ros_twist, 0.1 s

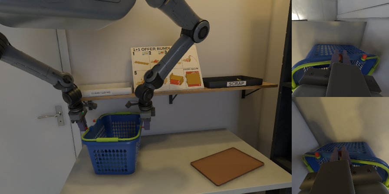R 262 -378 1015, 28 -20 -94, -76 55 -35, 14. L 462 -97 1015, 28 -20 -94, 76 -55 34, 13. Base. Camera -467 66 1372, 83 -51 -23, -53 -85 -5

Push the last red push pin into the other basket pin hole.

right_twist: {linear: {x: 0.009, y: 0.011, z: 0.000}, angular: {x: 0.00, y: 0.00, z: 0.00}}
right_gripper: {position: 0.000}
left_twist: {linear: {x: 0.000, y: 0.000, z: 0.000}, angular: {x: 0.00, y: 0.00, z: 0.00}}
left_gripper: {position: 0.000}
cmd_vel: {linear: {x: 0.000, y: 0.000}, angular: {z: 0.00}}
